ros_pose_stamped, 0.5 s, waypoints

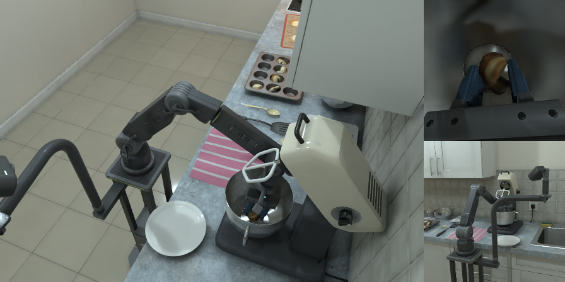R 485 -97 102, -13 -32 -94, -97 -14 18, 37. Camera 551 -638 996, -25 63 -73, 93 36 0
pose: {position: {x: 0.4849, y: -0.0966, z: 0.1018}, orientation: {x: 0.753, y: -0.634, z: 0.056, w: 0.169}}
gripper: {position: 0.0370}

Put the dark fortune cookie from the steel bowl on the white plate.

pose: {position: {x: 0.4847, y: -0.1043, z: 0.1490}, orientation: {x: 0.856, y: -0.434, z: -0.024, w: 0.279}}
gripper: {position: 0.0347}
